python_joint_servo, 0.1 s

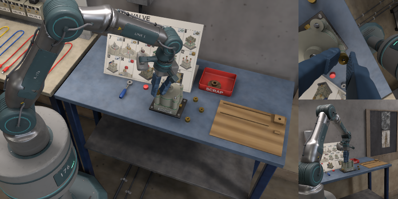R joints -39 29 94 0 69 -91, 434 326 110, -16 -14 -98, -75 -63 21, 19. Torso joints 110. Base. Camera 730 -507 1055, -24 62 -75, 94 35 -1
arm.servo_j([-0.682, 0.505, 1.632, -0.005, 1.213, -1.582])
arm.gripper.move(0.019)
torso.move(0.110)
base.move(0.000, 0.000, 0.000)

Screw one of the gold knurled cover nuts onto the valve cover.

arm.servo_j([-0.647, 0.497, 1.647, 0.098, 1.188, -1.155])
arm.gripper.move(0.000)
